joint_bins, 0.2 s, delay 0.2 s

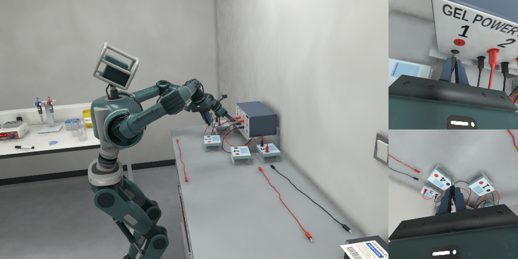R joints 128 40 -109 109 101 -75 25, 475 -138 243, 36 7 -93, -63 76 -19, 11. L joints 100 27 -115 67 74 -37 -132, 727 182 117, 71 -10 -70, -13 -99 1, 11. Torso joints 368. Base. Camera 38 -1619 765, 22 91 -34, 96 -26 -6

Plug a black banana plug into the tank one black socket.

128 128 128 128 128 128 128 0 127 126 129 123 131 128 123 0 128 128 128 128
